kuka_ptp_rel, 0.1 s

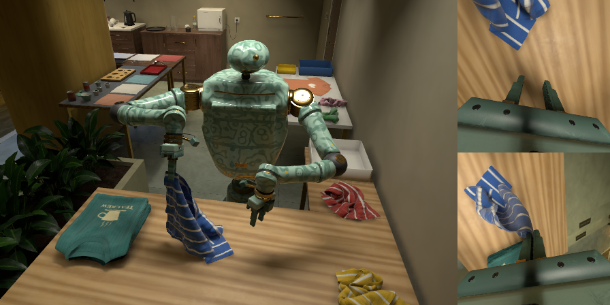R joints 91 54 -78 125 105 -110 16, 461 -219 1151, 44 -1 -90, 90 -2 44, 2. L joints 60 30 -71 102 99 -108 -25, 435 93 961, 3 -13 -99, -81 58 -10, 38. Torso joints 414. Base. Camera 1340 114 1801, -85 -12 -51, -14 99 0

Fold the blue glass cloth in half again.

R: PTP_REL {A1 -0.02, A2 -0.47, A3 -0.11, A4 -0.19, A5 -0.12, A6 -0.07, A7 0.08}
R: GRIP(0.3)
L: PTP_REL {A1 -0.26, A2 0.58, A3 0.17, A4 0.70, A5 -0.28, A6 0.27, A7 0.01}
SET_base({forward 0.7, left 0.1, turn_left -0.22})
